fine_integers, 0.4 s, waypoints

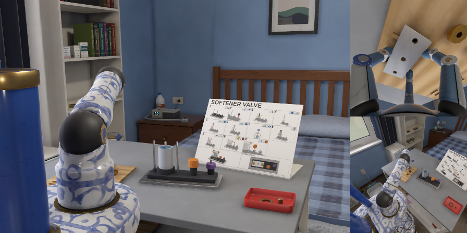R 566 344 26, 0 0 -100, -99 -16 0, 66, tips 0 -46 147, 32 21 146, -32 21 146. Base. Camera -643 -573 510, 89 42 -19, 42 -91 -2
56585,34358,2614,23892,-20396,4,6568,0,-4624,14662,3203,2093,14604,-3181,2082,14594,0,0,0

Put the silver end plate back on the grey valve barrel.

56589,34336,2972,23884,-20394,-3,4674,0,-2854,14363,2373,751,14341,-2312,790,14289,-1,-1,0
